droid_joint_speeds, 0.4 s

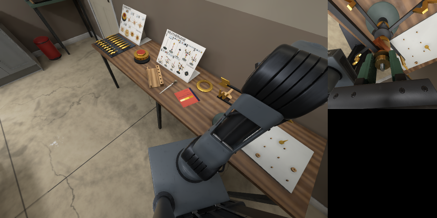R joints 61 11 105 0 65 117, 265 -360 338, 1 0 -100, 4 -100 0, 28. Torso joints 532. Base. Camera 9 152 786, 52 -12 -85, -22 -98 0

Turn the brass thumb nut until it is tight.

[0.01, 0.00, 0.00, 0.01, 0.01, 2.01, 0.59, 0.000, 0.000, 0.000, -0.002]
